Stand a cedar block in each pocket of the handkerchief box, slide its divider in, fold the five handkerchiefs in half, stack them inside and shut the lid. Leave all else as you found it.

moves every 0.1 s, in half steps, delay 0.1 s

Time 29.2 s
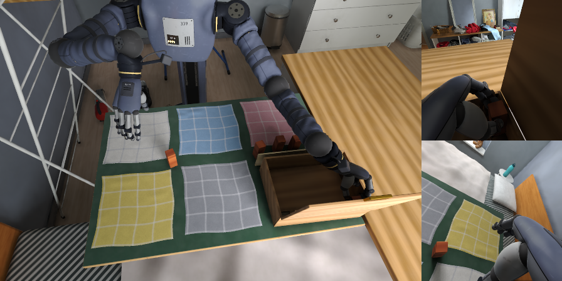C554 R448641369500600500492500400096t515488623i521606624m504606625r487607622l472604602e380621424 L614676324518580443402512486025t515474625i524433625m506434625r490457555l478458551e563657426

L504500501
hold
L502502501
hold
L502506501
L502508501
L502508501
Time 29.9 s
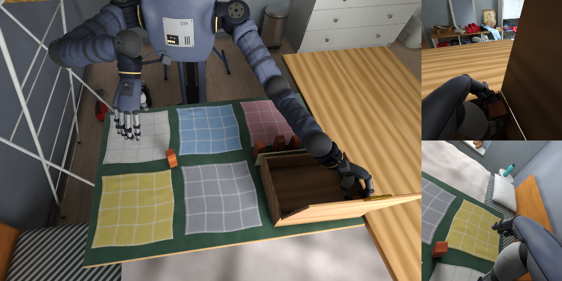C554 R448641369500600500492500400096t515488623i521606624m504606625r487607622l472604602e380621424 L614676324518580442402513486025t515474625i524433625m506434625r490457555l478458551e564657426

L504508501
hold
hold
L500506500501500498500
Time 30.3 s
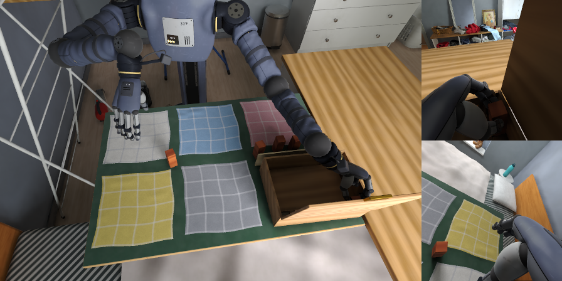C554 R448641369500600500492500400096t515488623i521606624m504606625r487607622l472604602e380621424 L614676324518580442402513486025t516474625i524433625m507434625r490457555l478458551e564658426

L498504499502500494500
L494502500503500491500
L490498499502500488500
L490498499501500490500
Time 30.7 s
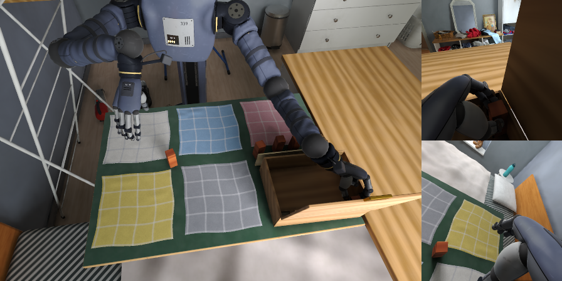C554 R448641369500600500492500400096t515488623i521606624m504606625r487607622l472604602e380621424 L614676324523579443403518486025t516474625i524433625m506434625r490457555l478458551e563658426

L494498500500500494500
L496500499
L498502499501500498500
L498504499
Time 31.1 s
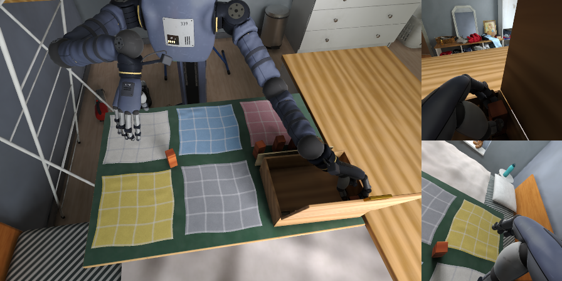C554 R448641369500600500492500400096t515488623i521606624m504606625r487607622l472604602e380621424 L613676324526578444403522486025t516474625i524433625m506434625r490457555l478458551e563659426

L498506499
L500508500t500481494i499508498
L500512500
L500512500
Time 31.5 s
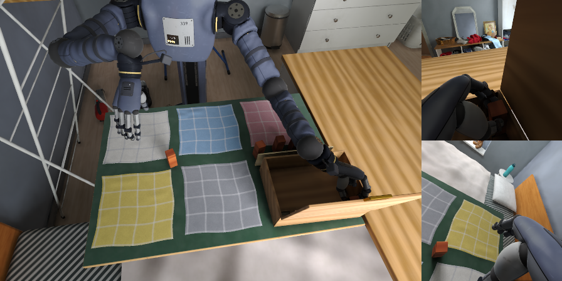C554 R448641369500600500492500400096t515488623i521606624m504606625r487607622l472604602e380620424 L613676324526578444404523486025t516473624i524432625m506434625r490457555l478458551e562659426

L500514500t499483495i499510498m499509497
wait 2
L500510500
L500506500
L500502500
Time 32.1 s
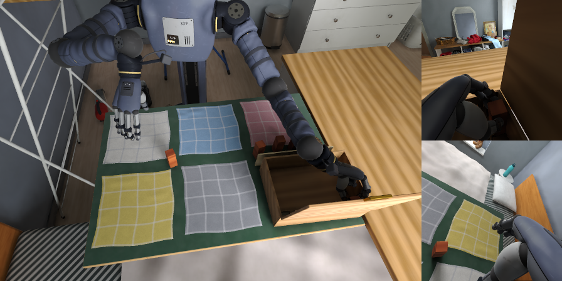C554 R448641369500600500492500400096t515488623i521606624m504606625r487607622l472604602e380621424 L613676324526578443404523486025t516472624i524431626m506433626r490457555l478458551e562660426

L500498500
L500496500
L500494500
L502494501
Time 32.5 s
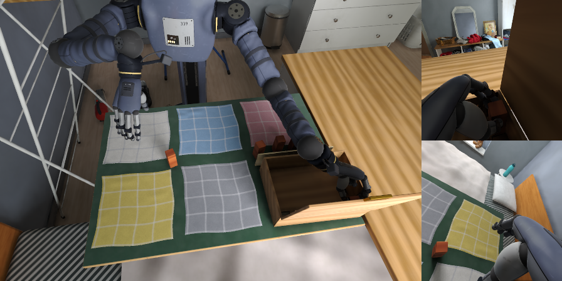C554 R448641369500600500492500400096t515488623i521606624m504606625r487607622l472604602e380621424 L613676324526579444403522486025t514473624i524432625m506433626r490457555l478458551e562659426

hold
L502498501
L502500501
hold
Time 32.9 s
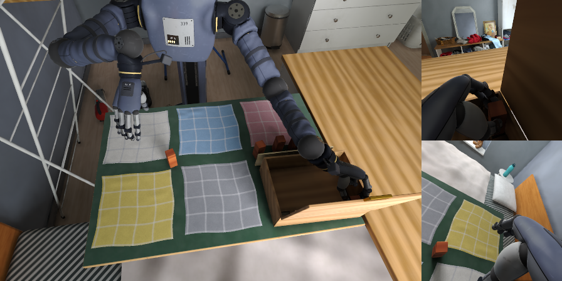C554 R448641369500600500492500400096t515488623i521606624m504606625r487607622l472604602e380620424 L613675324526579444403522486025t514473624i524433625m506433626r490457555l478458551e563659426

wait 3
L497500501
L496500501
hold
L498502499
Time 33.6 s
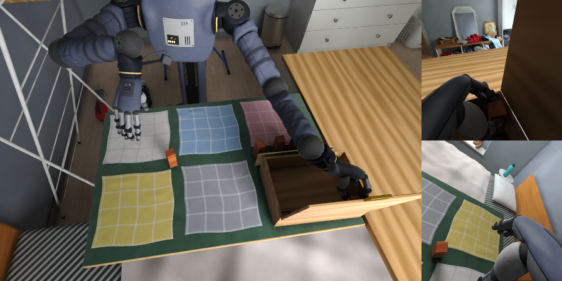C554 R448641369500600500492500400096t515488623i521606624m504606625r487607622l472604602e380621424 L613676324526579444403522486025t514473624i524433625m506433626r490457555l478458551e563659426

L498502499t503483495m500510496
L498504499
L500504500
L499506502
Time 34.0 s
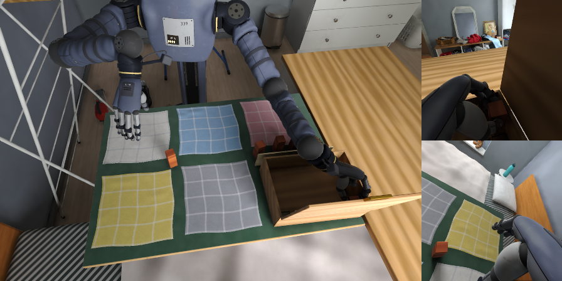C554 R448641369500600500492500400096t515488623i521606624m504606625r487607622l472604602e380621424 L613676324526579444404522486025t515473624i524433625m506433625r490457555l478458551e562659426

L499508502
L500510500
L500512500
L498512499
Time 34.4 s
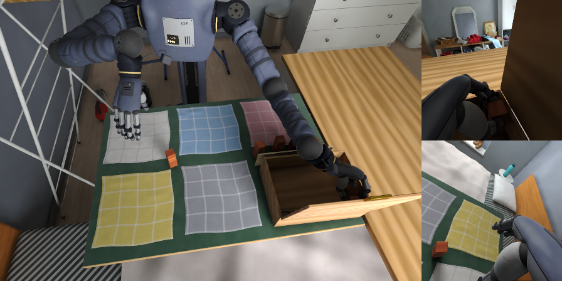C554 R448641369500600500492500400096t515488623i521606624m504606625r487607622l472604602e380620424 L613676324526578444404523486025t516473624i524433625m506433625r490457555l478458551e562660426

L500514500
hold
Lt499483496i498510497
hold
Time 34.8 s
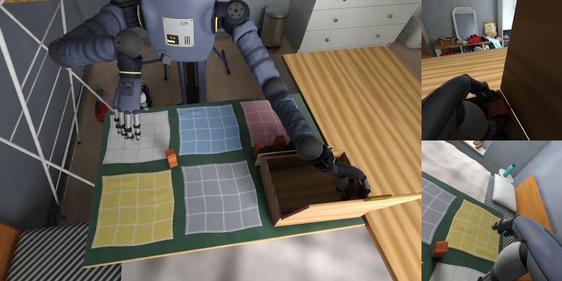C554 R448641369500600500492500400096t515488623i521606624m504606625r487607622l472604602e380621424 L613677324527578443404523486025t517473624i524432626m506433625r490457555l478458551e562660426

hold
L500510500
L500506500
L500502500
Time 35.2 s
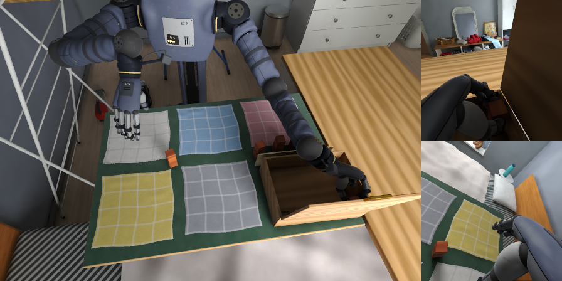C554 R448641369500600500492500400096t515488623i521606624m504606625r487607622l472604602e380621424 L613677324526578443404523486025t516473625i524432625m506434625r490457555l478458551e562660426

L500500500
L500498500
L500496500
hold
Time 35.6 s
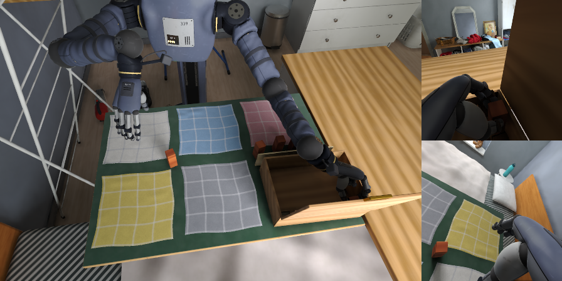C554 R448641369500600500492500400096t515488623i521606624m504606625r487607622l472604602e380621424 L613676324526579444403522487025t515473625i523433625m506434625r490457555l478458551e562660426

L501498498
L501498498
L499498497
L499498497
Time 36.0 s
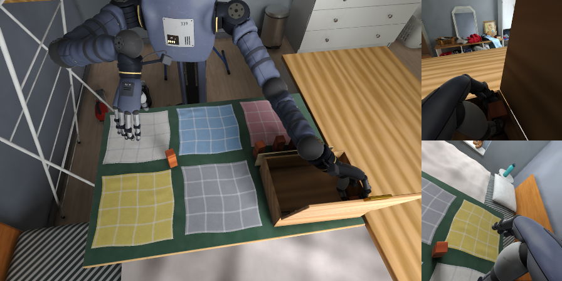C554 R448641369500600500492500400096t515488623i521606624m504606625r487607622l472604602e380620424 L613676324526579444403522486025t514474625i523434625m506434625r490457555l478458551e562659426

hold
Lt501482495i499508498m500508498
hold
hold
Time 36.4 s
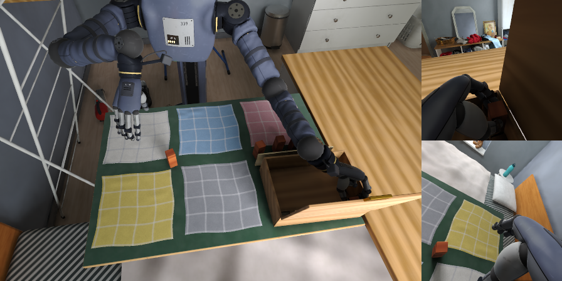C554 R448641369500600500492500400096t515488623i521606624m504606625r487607622l472604602e380620424 L613676323526579444403522487025t514474625i523434625m506434625r490457555l478458551e562659425

hold
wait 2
L498502499
hold
L497504501
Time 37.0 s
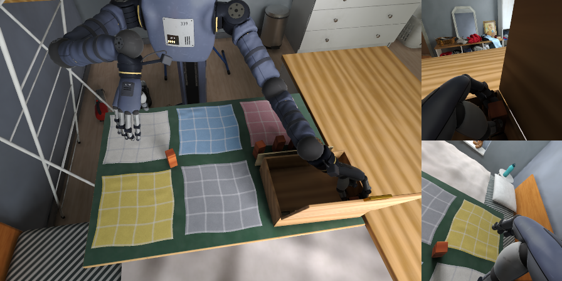C554 R448641369500600500492500400096t515488623i521606624m504606625r487607622l472604602e380621424 L612676323526579444403522486025t514473625i523433625m506433626r490457555l478458551e562659425

L499504502
L500506500t503482495m500509497
L500506500
L500506500
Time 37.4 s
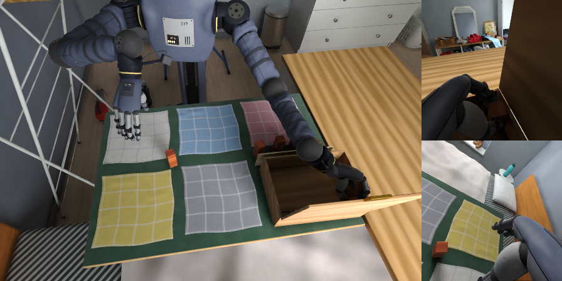C554 R448641369500600500492500400096t515488623i521606624m504606625r487607622l472604602e380621424 L612677323526579444403522486025t514473625i523433625m506433626r490457555l478458551e562659426

L500506500
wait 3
Lt501491498i500504499m500504498
Lt500501500i500501500m500501500
Lt500502500i500498500m500498500
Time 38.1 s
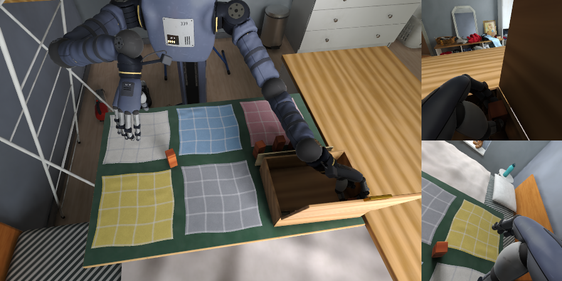C554 R448641369500600500492500400096t515488623i521606624m504606625r487607622l472604602e380621424 L612678323526579444404522486025t515474625i524433625m507434625r490457555l478458551e561659426

Lt500502500i500497500m500497500
Lt500503500i500496500m500496500
hold
Li500499500r500501504l500502503
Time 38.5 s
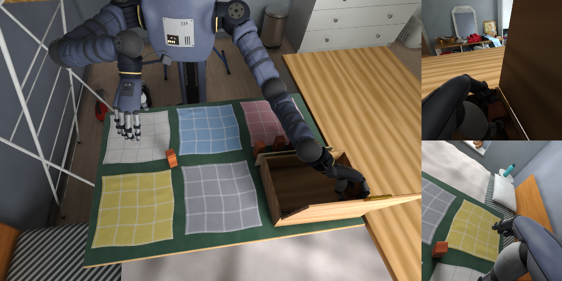C554 R448641369500600500492500400096t515488623i521606624m504606625r487607622l472604602e380621424 L612678323526579444403522486031t515477625i524430625m507431625r490457555l478458551e561659426

Lt500500499
Lr500502507l501502506
L497500501r500501504l500500504
L497498501t500501500i500499500m500499500r500500502l500500502
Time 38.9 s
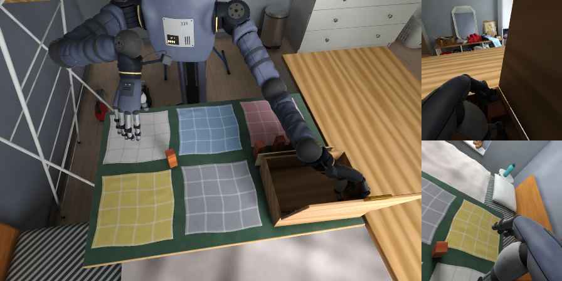C554 R448641369500600500492500400096t515488623i521606624m504606625r487607622l472604602e380621424 L612678323526579444403522486034t515478624i524429625m507429626r490459560l478460554e561659426

L500496500r500500502l500500502
L500490500
L499484502
L501478503r500500502l500500501
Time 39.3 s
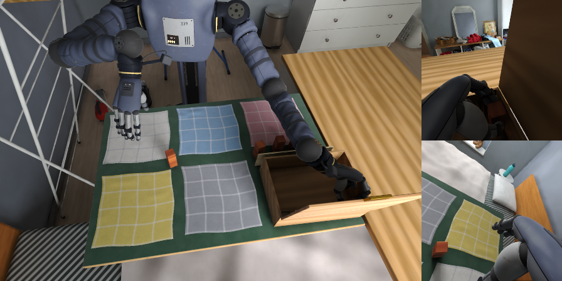C554 R448641369500600500492500400096t515488623i521606624m504606625r487607622l472604602e380621424 L612677323526579444403522487036t515479624i524428625m507428626r490459563l478460558e561659425

L501476503
L499474502t500503500i500497500m500496500l501500501
L499470508r500501501
L500466513i500497500
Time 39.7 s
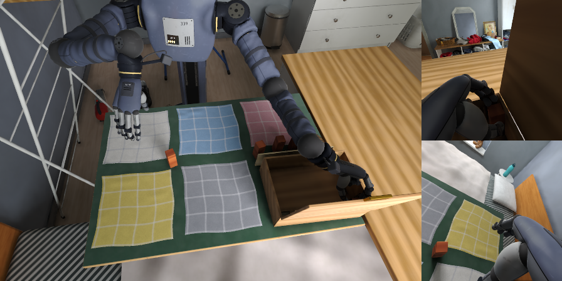C554 R448641369500600500492500400096t515488623i521606624m504606625r487607622l472604602e380621424 L612673323526579444403522486037t515479624i524428625m507427626r490459565l478460559e562658425

L500466513l500501501
L499476510
L500488506
hold
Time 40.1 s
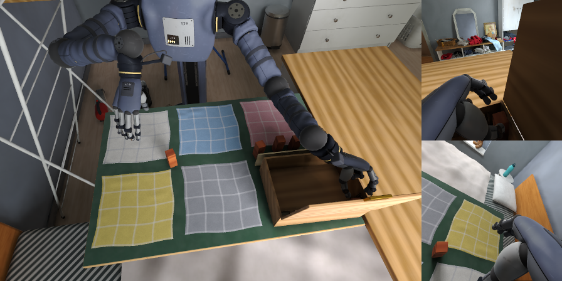C554 R448641369500600500492500400096t515488623i521606624m504606625r487607622l472604602e380621424 L612666326526579444403522486042t515481624i524425625m507424626r490460566l479461560e564658426

hold
hold
L495498509500508500500
L491494520500516500500e531522532
